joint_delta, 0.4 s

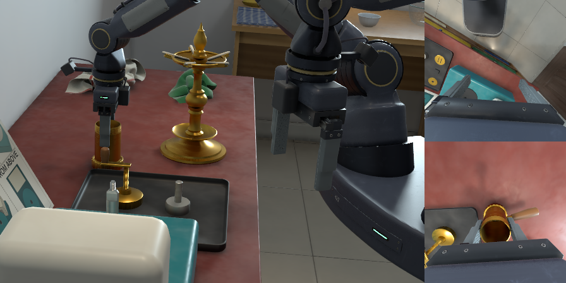R joints 9 50 -41 72 17 54 159, 504 -493 74, 1 -1 -100, -40 -92 0, 56. L joints -21 16 -4 100 -19 72 25, 417 157 282, 0 0 -100, 0 100 0, 110. Torso joints 516. Base. Camera 892 903 656, -39 -84 -37, -92 39 7

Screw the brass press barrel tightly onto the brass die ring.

R501502499499501500503512 L500501500500500499500500 B500500500
